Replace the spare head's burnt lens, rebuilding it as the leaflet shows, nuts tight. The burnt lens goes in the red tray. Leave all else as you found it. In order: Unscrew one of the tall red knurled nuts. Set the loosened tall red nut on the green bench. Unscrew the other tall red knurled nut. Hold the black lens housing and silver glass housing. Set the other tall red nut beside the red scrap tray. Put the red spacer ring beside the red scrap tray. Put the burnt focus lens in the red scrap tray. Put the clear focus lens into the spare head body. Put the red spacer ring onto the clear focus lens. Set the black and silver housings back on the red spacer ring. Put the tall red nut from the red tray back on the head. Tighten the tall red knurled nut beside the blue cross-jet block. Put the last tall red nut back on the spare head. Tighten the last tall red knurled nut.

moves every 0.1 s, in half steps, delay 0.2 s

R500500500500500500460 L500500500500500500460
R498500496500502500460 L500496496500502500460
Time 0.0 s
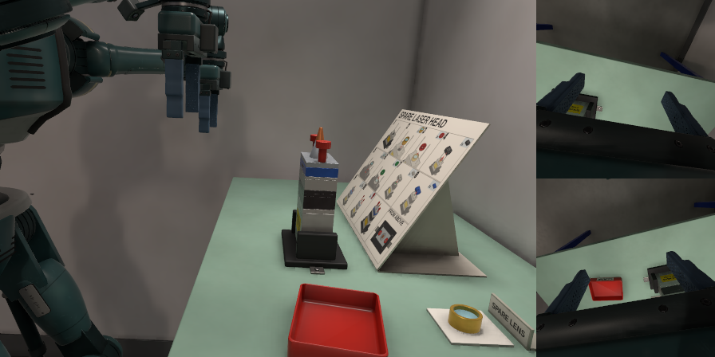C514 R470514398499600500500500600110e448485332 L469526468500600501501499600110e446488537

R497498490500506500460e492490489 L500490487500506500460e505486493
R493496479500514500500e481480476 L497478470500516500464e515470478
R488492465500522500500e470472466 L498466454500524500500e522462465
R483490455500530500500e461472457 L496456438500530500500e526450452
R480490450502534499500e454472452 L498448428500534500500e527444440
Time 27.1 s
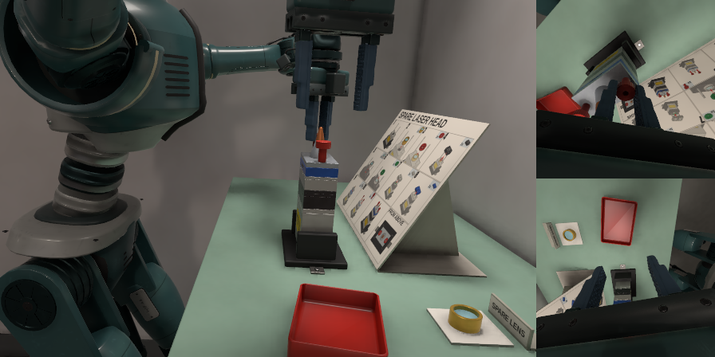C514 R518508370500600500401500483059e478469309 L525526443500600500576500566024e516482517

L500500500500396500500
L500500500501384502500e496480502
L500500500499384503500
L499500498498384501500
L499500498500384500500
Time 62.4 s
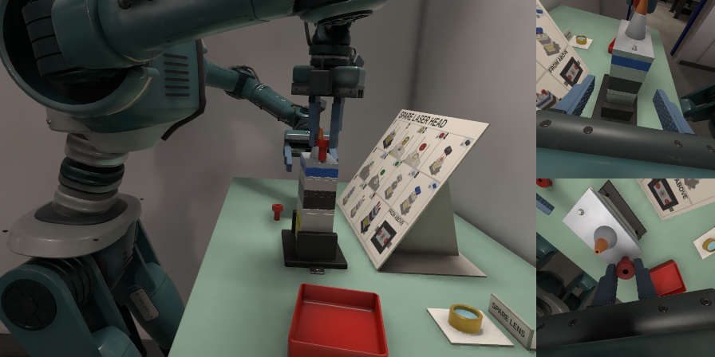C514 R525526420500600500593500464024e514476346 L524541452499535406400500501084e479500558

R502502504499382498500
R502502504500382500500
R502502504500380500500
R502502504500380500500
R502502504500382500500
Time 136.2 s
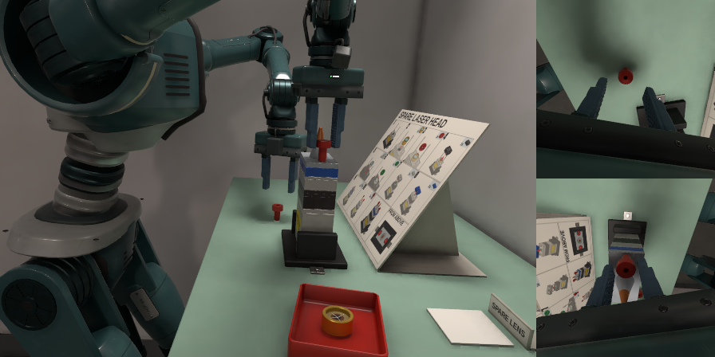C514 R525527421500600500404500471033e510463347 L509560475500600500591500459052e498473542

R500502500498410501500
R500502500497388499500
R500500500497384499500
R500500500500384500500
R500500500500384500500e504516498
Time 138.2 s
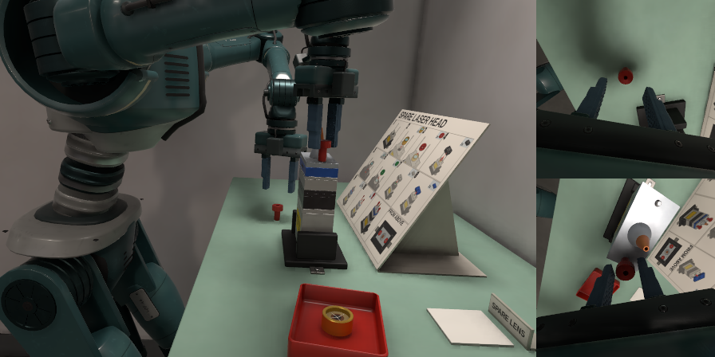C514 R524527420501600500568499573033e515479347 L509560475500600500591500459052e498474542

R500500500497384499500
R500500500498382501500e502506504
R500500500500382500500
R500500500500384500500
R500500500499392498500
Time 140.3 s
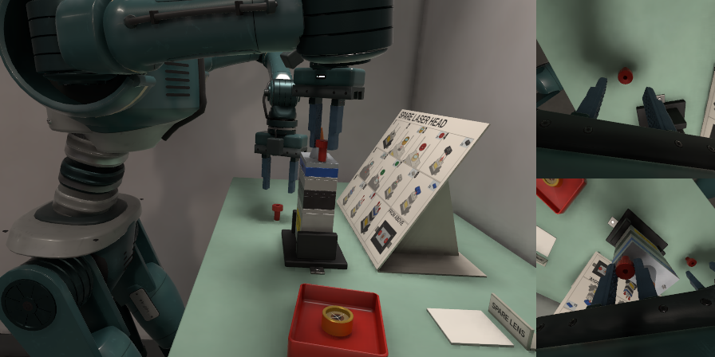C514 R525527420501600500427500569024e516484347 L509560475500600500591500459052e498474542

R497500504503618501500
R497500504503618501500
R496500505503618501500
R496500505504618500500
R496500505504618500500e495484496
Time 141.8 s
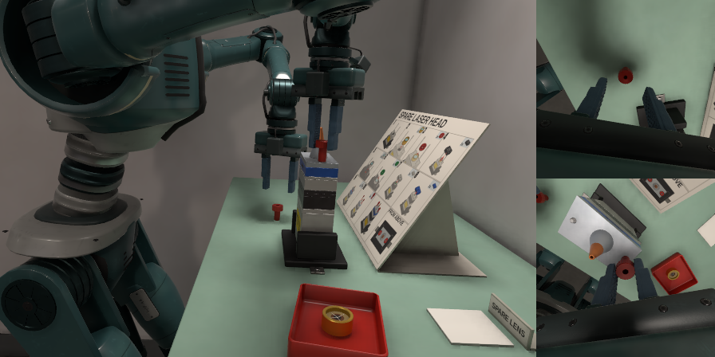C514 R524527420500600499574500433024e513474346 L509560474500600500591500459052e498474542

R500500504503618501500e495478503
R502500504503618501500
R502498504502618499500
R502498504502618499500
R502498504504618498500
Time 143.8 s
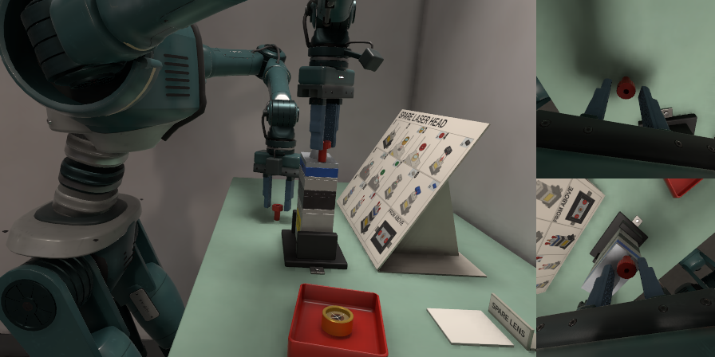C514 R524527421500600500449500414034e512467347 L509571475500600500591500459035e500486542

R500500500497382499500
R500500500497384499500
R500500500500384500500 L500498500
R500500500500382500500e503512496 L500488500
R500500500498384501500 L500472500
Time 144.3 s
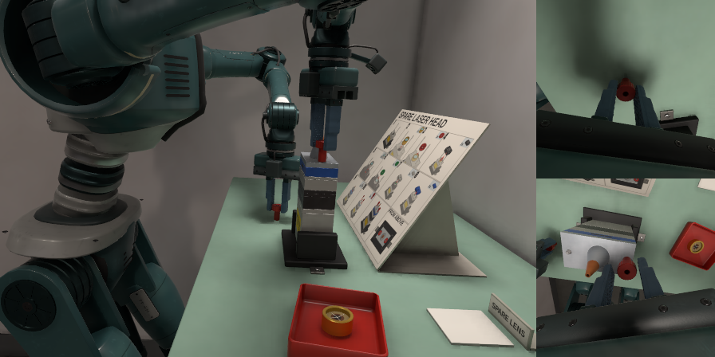C514 R524527420500600500548500412034e513473347 L509572475500600500591500459024e500487543

R498500501497382499500 L500446500
R498500501499382498500 L501424502500498500500
R500500500500384500500 L502408512500496500500
R500500500498384501500 L503400523500494500500e454452529
R500500500498384501500 L506398533500494500500
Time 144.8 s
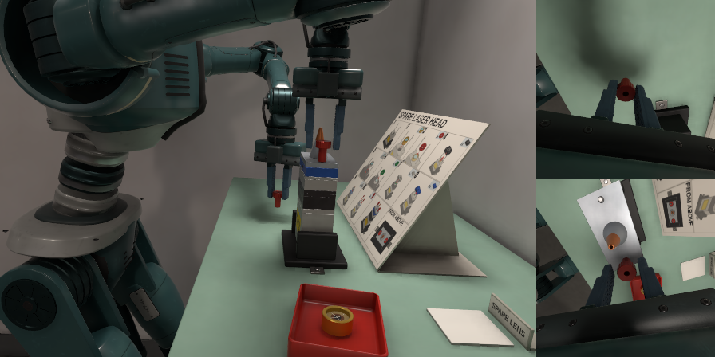C514 R524527421501600500600499499034e514477346 L509562475500600500592500460024e498482545

R500500500499384498500e502508504 L508398536501494502500
R500500500499384498500 L509398538501494502500
R500500500497382499500 L508398536500492500500
R500500500498382501500 L507408535500494500500
R500500500498382501500 L505418531501494502500
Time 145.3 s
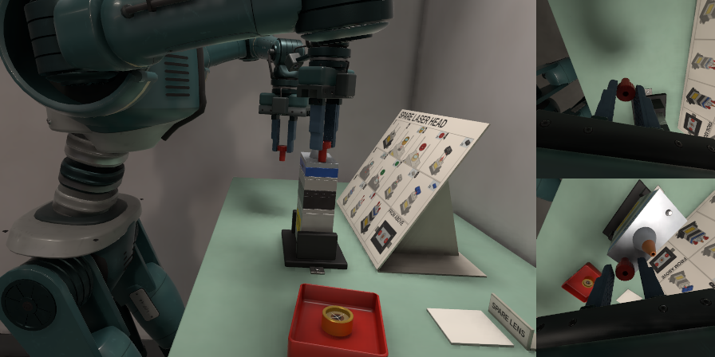C514 R524527420501600500552499586034e515480347 L510536483500600500594500465024e484472553

R500502500500384500500 L505440522
R500500500499384498500e501504502 L503464514
R500500500497384499500 L502484508500498500500
R500500500497390499500
R500502500500430500500
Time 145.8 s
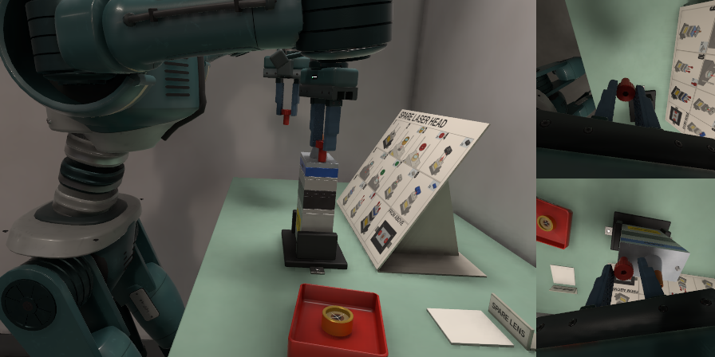C514 R524527420500600500452500588034e516484347 L512517489500600500595500469024e477469556

R500502500500472500500
hold
hold
hold
R500500500500500500480
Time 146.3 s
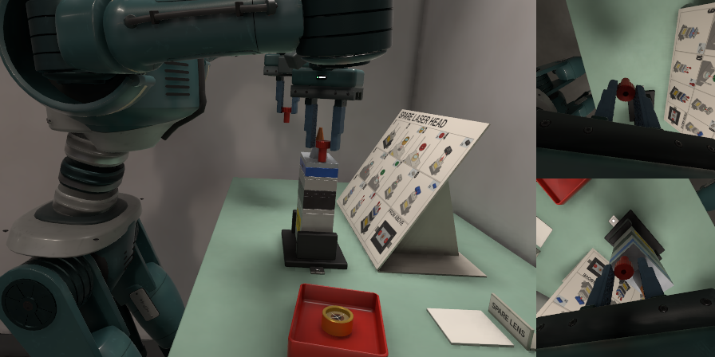C514 R524527420500600500414500551034e516485347 L512517490500600500595500469024e477469556

hold
hold
hold
R496500502500524500500
R496500502501568502500
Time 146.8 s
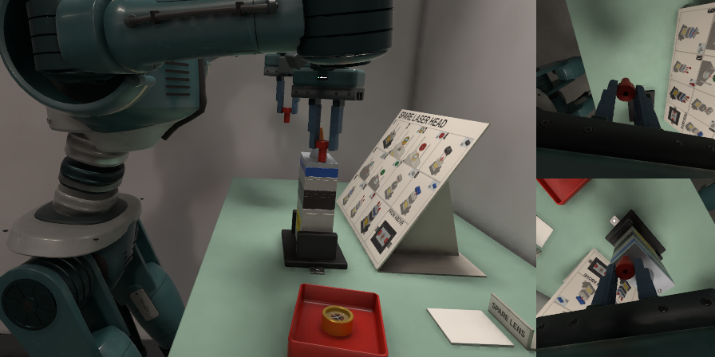C514 R525527420501600500414501551024e516485347 L512517490500600500595500469024e477469556

R496500502503600501500
R496500502503614501500
R496500502503614501500e496482497
R496500502503616501500
R497500504503614501500
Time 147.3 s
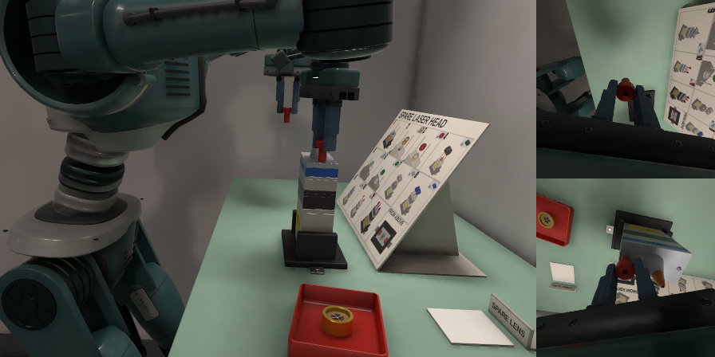C514 R525527420501600500469500595024e516484347 L512517490500600500595500469024e477469556

R496498505503614501500
R496498505503614501500
R496498505503614501500
R497498506504614500500
R497498506504616500500
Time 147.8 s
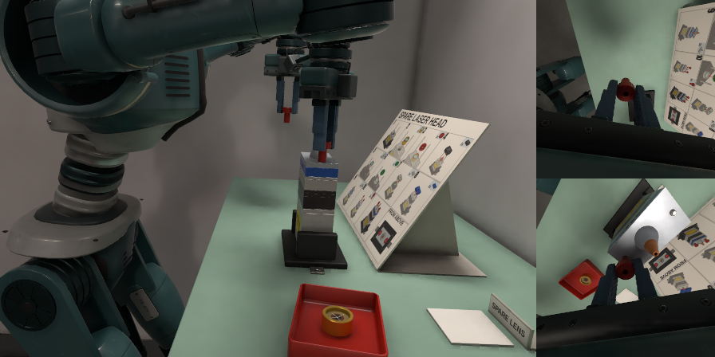C514 R525527420500600499564501577024e515480347 L512517490500600500595500469024e477469556

R498498505504616500500
R498498505504614500500e495484496
R498498505504614498500
R498498505504616498500
R500498504502614499500
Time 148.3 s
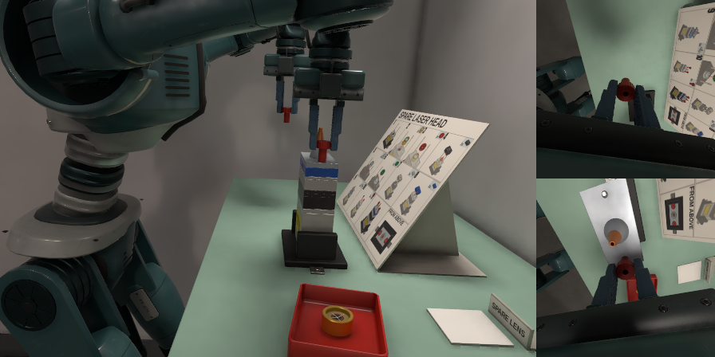C514 R524527420500600499599500486024e514477346 L512517490500600500595500469024e477469556

R500498504502614499500
R500498504502616499500e496478505
R500498504502616499500
R500498504502616499500
R500498504502616499500
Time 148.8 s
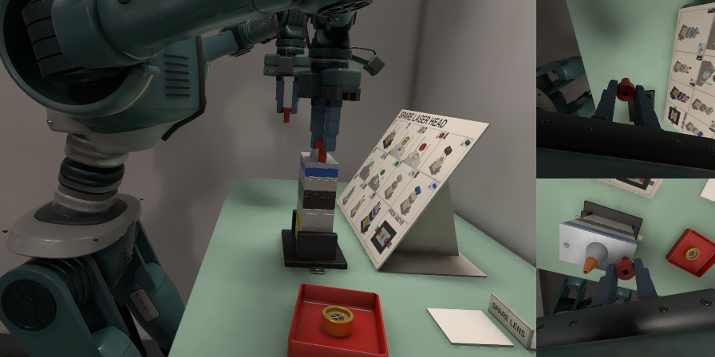C514 R524527420500600500540500409024e513473346 L512517490500600500595500469024e477469556

R500498504502616499500
R499498503502616499500
R500498504502620499500e492472502
R501498502503618501500
R501498502502592499500
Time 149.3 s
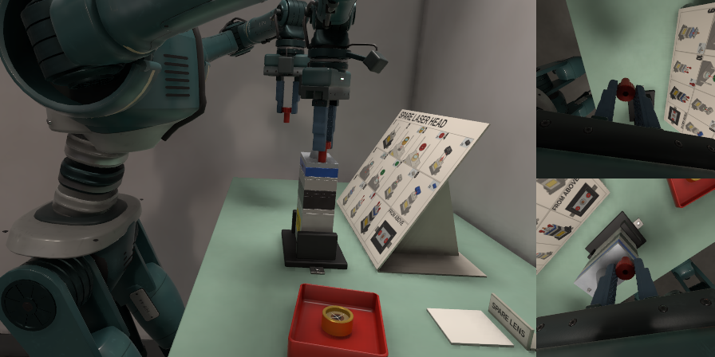C514 R524527420500600500444500417025e512469347 L512517490500600500595500469024e477469556

R503498501502550499500
hold
hold
R500498500500514500500
R500498500500526500500
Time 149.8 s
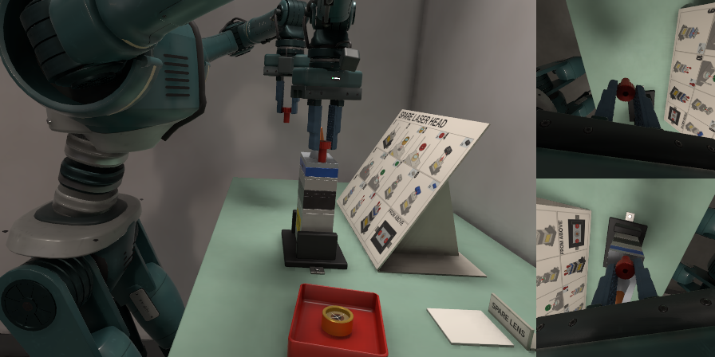C514 R524527420500600500410500456024e511465347 L512517490500600500595500469024e477469556

R500498500500522500500
hold
hold
hold
hold
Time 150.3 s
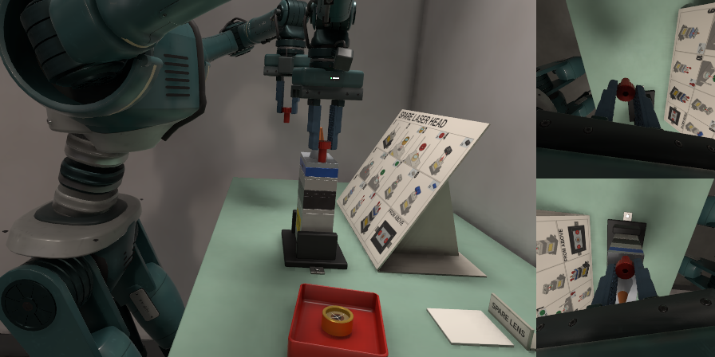C514 R524527420500600500405500468024e511464347 L512517490500600500595500469024e477469556

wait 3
R500496500502502499526
hold
hold
R500502500
hold
hold
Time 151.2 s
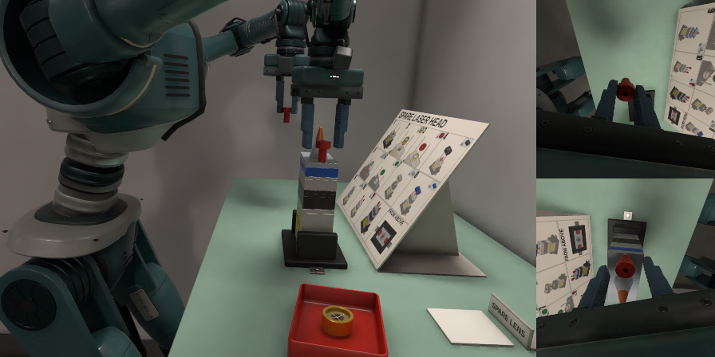C514 R524527420500600501405500468050e511464347 L512517490500600500595500469024e477469556

R500494500
R500484500
R499464498
R498440496500498500500
R494432476498492501500 L502500495
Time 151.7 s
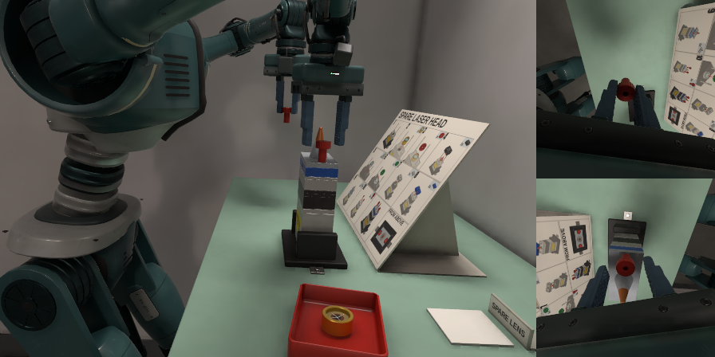C514 R524525420500600500405500468050e510464347 L512517490500600500595500469024e477469556

R491442446498480501500 L505500484
R487464416500472500500 L510500463e530476475
R486484403500466500500 L516500437e548464458
R486498398500464500500 L522498418e564460441
R485500397498464501500 L526500404e573462424
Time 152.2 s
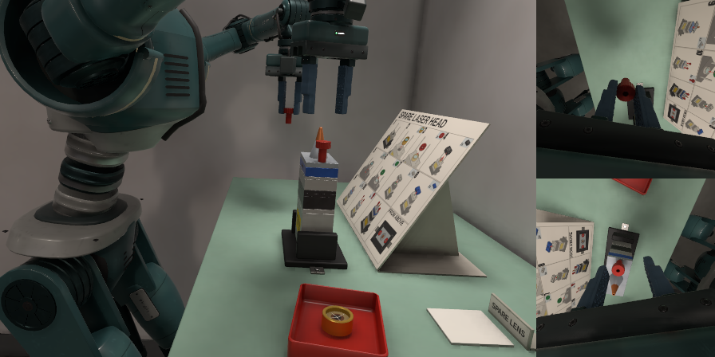C514 R522511408501600501411501454050e504460338 L513517485500600500595500469024e480467554

R485500397498464501500 L525500398
R486500398498464501500 L526500395
R486500403500466500500 L526500397
R488500414500468500500 L527500399
R488500431497474499500 L522508413
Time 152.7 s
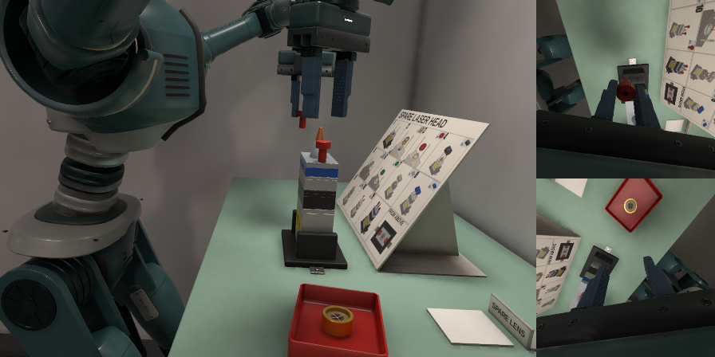C514 R518511381500600501430500428050e489469316 L520517460500600500595500469024e498457534

R493500454497482499500 L516518432
R496500475 L511526458
L507528483
L501522497
R501500502500498500500
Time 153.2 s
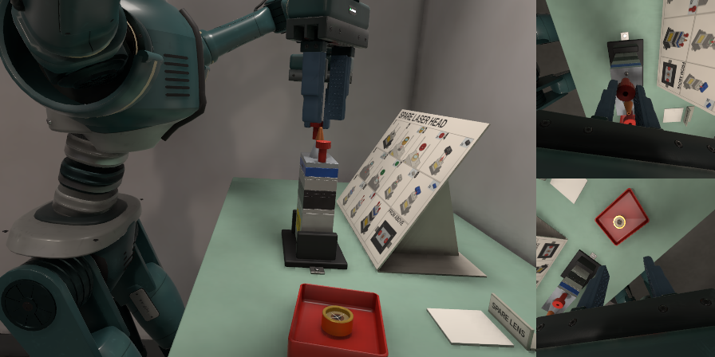C514 R516511368501600500443501418050e477475307 L524520442500600500595500470024e508456515

hold
L500500500
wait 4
R501500502
hold
hold
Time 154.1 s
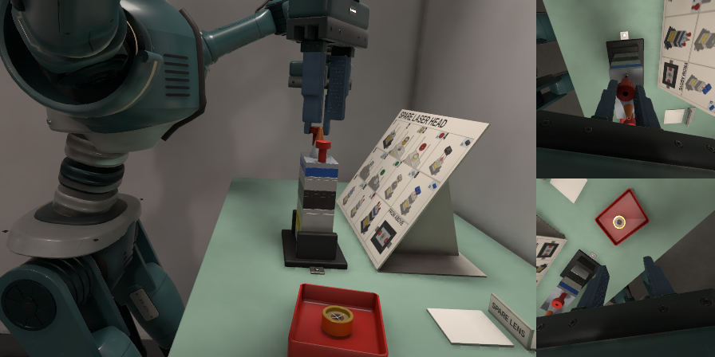C514 R516511368501600500444501417050e477475307 L524523442500600500595500470024e509457515

hold
L503506505
L503514510
L502518508
L501518502
hold
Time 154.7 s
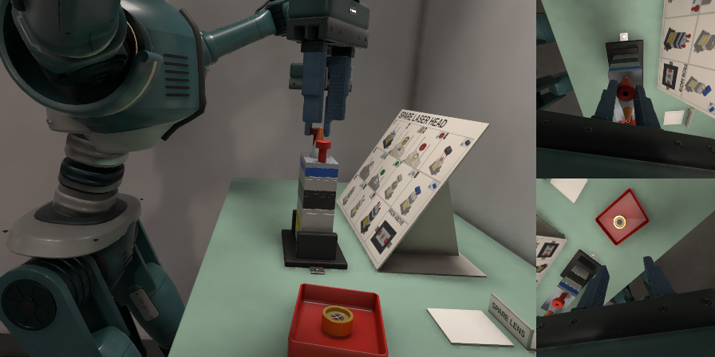C514 R516511368501600500444501417050e477475307 L525524443500600500595500470024e509458516

L501506502500508500500
L501506502500548500500
R502502499 L501506502502590499500e506516503
L501506502502612499500
L501506502502616499500
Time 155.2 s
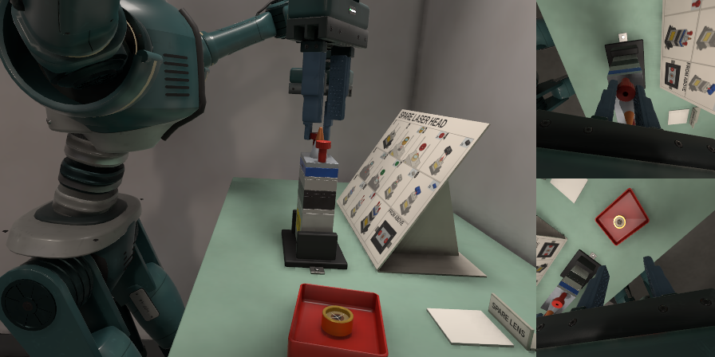C514 R516511368501600500444501417050e477475307 L525526443500600500591500458024e510460516

L501506502499618498500
L501506502499618498500
L501506502501618497500
L501506502501618497500
L501506502500618500500e505518502
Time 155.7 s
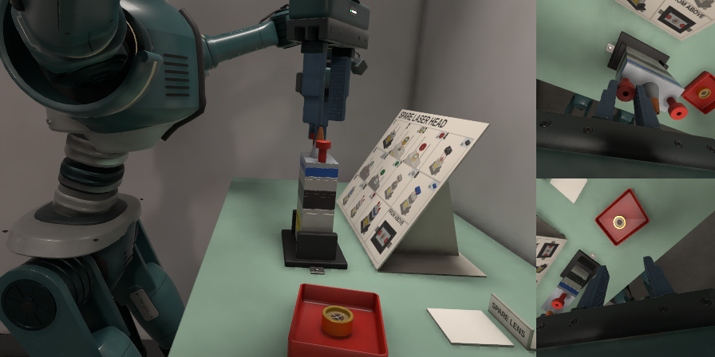C514 R516512368501600500444501417050e477475307 L524526443500600500511500401024e512466517

L501506502500618500500
L501506502502618499500
L501504502502618499500
L501504502501618497500
L501504502499618498500
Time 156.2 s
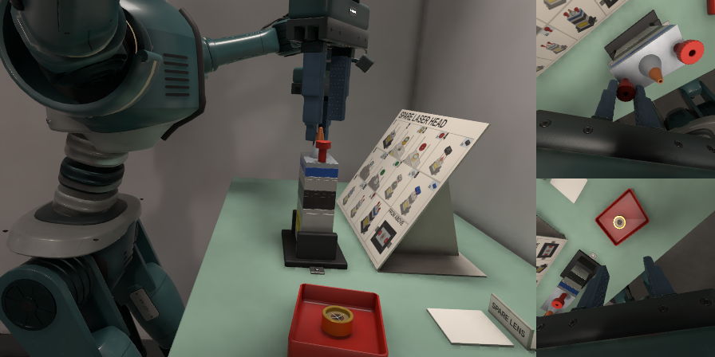C514 R516511368501600500444501417050e477475307 L525526443500600500420500440024e513471517

L501504502499618498500
L501504502501620497500e503514501
L501504502501618497500
L501504502501618497500
L501504502502618499500
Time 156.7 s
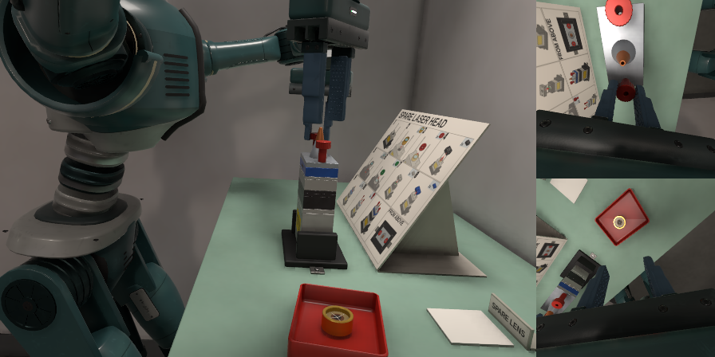C514 R516512368501600500444501417050e477475307 L525526443500600499408500540024e514476517

L501504502501618497500
L501504502499618498500e501512502
Re498494501 L501504502500618500500
L501504502500618500500
L501504502499618498500
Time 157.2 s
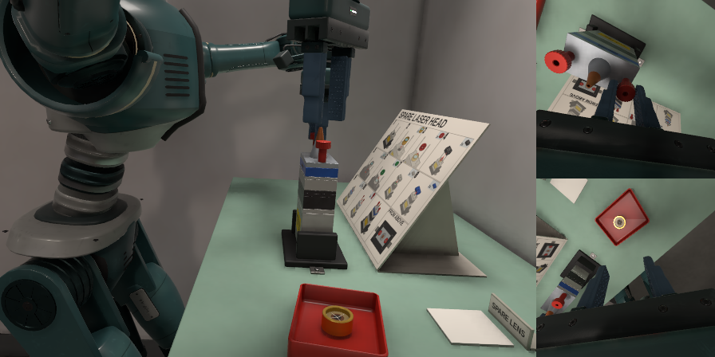C514 R516512368501600500444501417050e477475307 L525526443500600500488500599024e515480517

R500500500 L501504502501618497500
L501502502501612497500
L501498502502572499500
L501492502500528500500
L501490502
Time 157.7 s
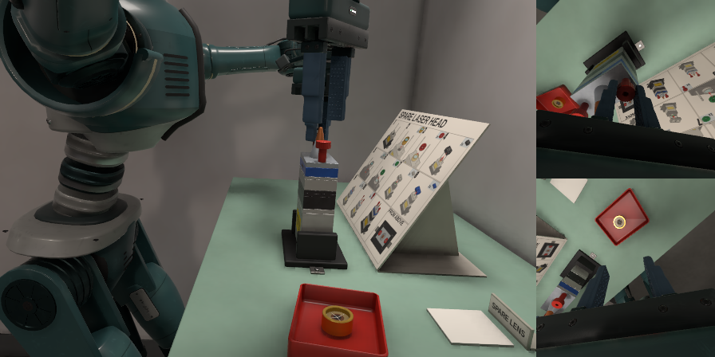C514 R516511368501600500444501417050e477474307 L525526443500600500579500561024e516483517

hold
hold
L501490502500500500515
L501490502500500500510
hold
hold
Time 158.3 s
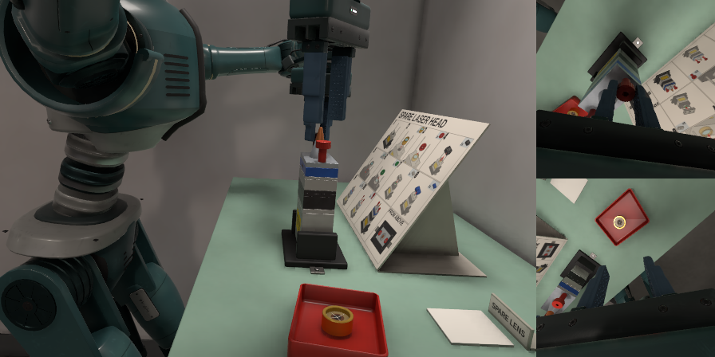C514 R516511368501600500444501417050e477474307 L525526443500600500586500551028e516483517

L500502500500476500500
L500500500500430500500
L500500500500396500500e496482502
L500500500501384502500
L500500500501384502500
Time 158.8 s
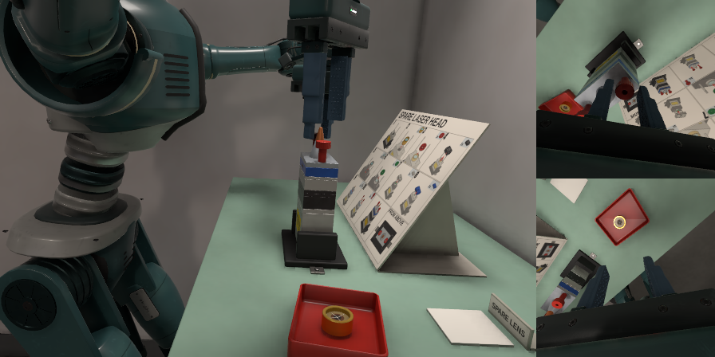C514 R516511368501600500444501417050e477474307 L525525443500600500574500568034e516482517

L500500500501384502500
L500500500498384501500
L499500498498384501500e496484505
L500500500500384500500
L500500500500384500500
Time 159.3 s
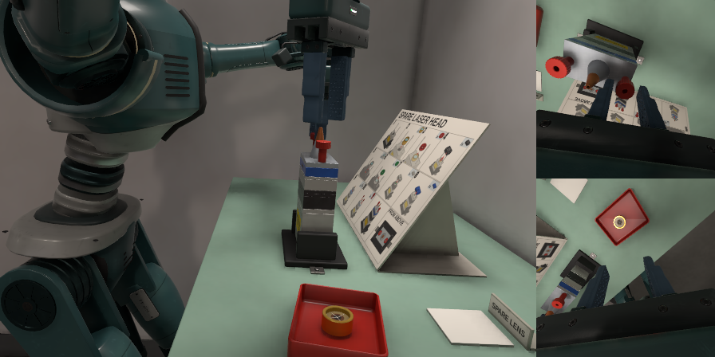C514 R516511368501600500444501417050e477475307 L525525443500600500479500598034e515479517

L500500500498384501500
L500500500499382503500e494476501
L500500500501382502500
L500500500501384502500
L500500500500384500500
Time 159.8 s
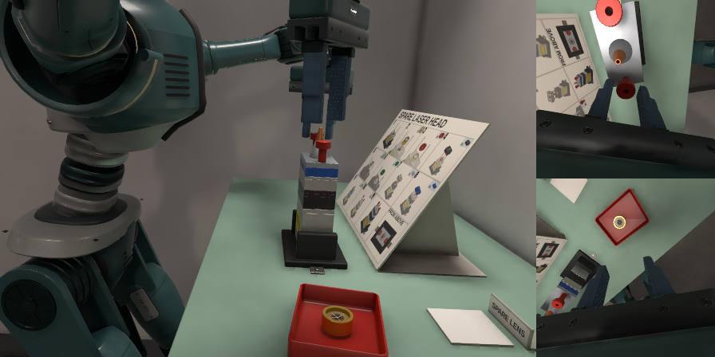C514 R516511368501600500444501417050e477475307 L525525443500600500405500531034e514474518

L500498500500382500500
L500500500500384500500
L500500500498384501500
L500500500498384501500e492476498
L500500500500384500500
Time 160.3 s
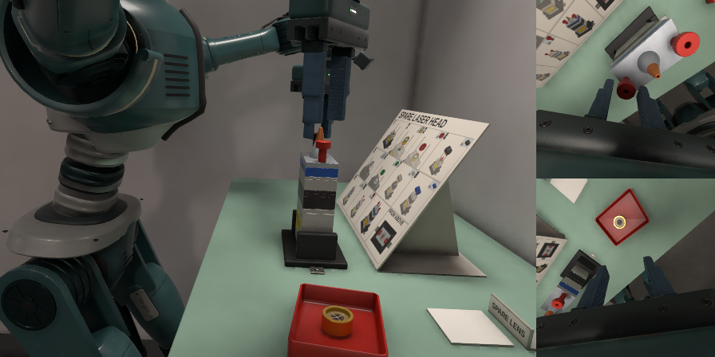C514 R516511368501600500444501417050e477475307 L525525443500600500426500433034e513469517

L500498500501382502500
L500500500499382503500
L500500500498382501500
L500500500500384500500e490470494
L500500500501384502500
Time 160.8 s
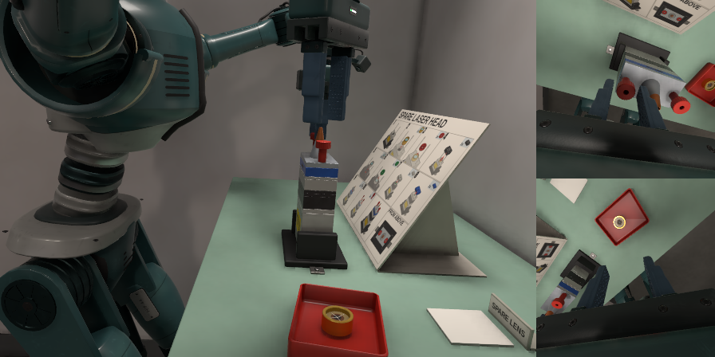C514 R516511368501600500444501417050e477475307 L525525443500600500521500402034e511464517

L500500500501384502500
L499502498500408500500
L501506497500452500500
L501508497
hold
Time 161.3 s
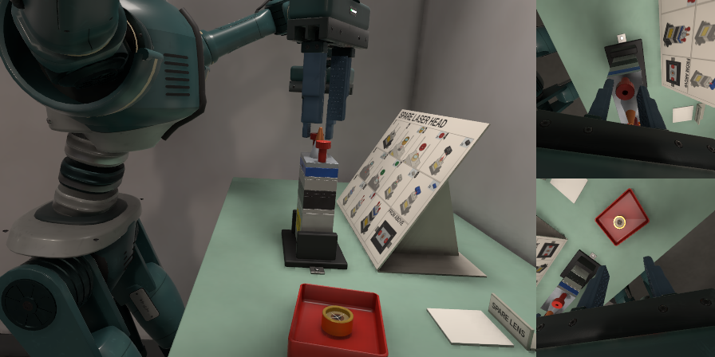C514 R516511368501600500444501417050e477474307 L525525443500600500593500464034e509457515

hold
L500500500500500500481
hold
hold
hold
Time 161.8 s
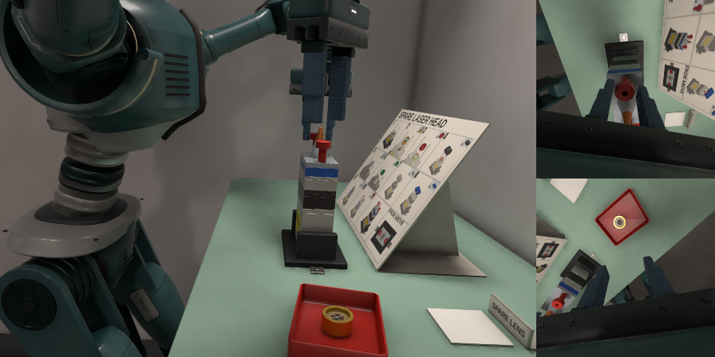C514 R516511368501600500444501417050e477474307 L525526443500600500595500469028e509457515

L502500499499508498500
L502500499499548498500
L502500499500590500500
L502500499499610498500
L503500501499616498500e507522505
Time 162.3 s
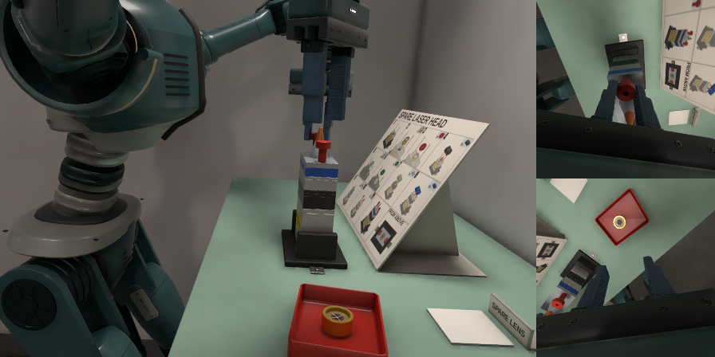C514 R516511368501600500444501417050e477474307 L524526443500600500590500457025e509458515

L504500498499618498500
L504500498499618498500
L504500498499616498500
L504500498498616496500
L504500498498616496500
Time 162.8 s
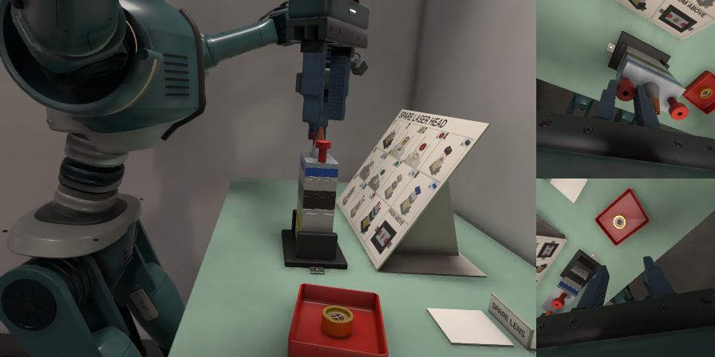C514 R516511368501600500444501417050e477474307 L524526443499600500510501401025e512464516

L504500498499616498500e504514503
L504500498499618498500
L504500498499616498500
L504498498499616498500
L503498496499618498500
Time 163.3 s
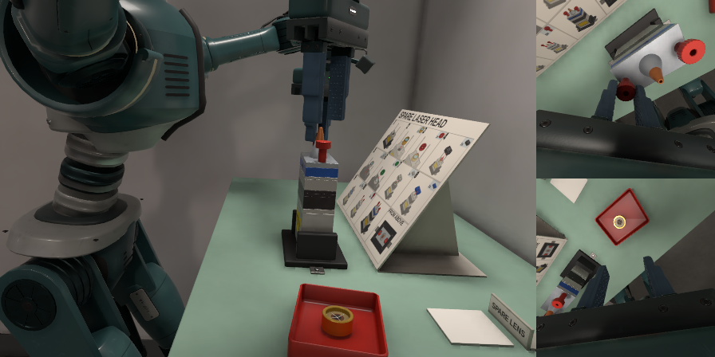C514 R516511368501600500444501417050e477475307 L524526443500600501419500441025e513469517

L503498496499618498500
L503498496499616498500
L501498497497616499500e503514501
L501498497497618499500
L501498497499618498500
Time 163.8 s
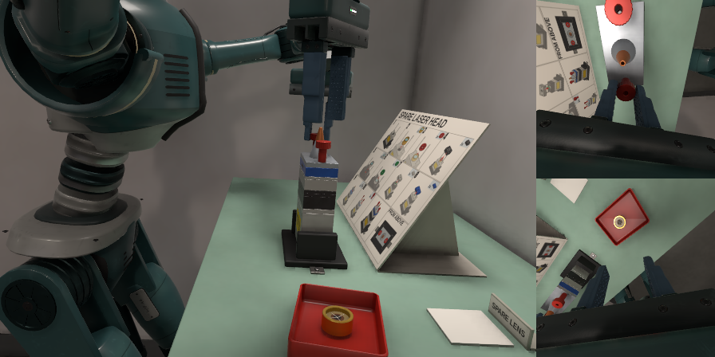C514 R516511368501600500444501417050e477475307 L525526443499600501408499540025e515475517

L501498497499618498500
L501498497499616498500
L501498497499618498500e501508502
L502498499497618499500
L500498500497618499500
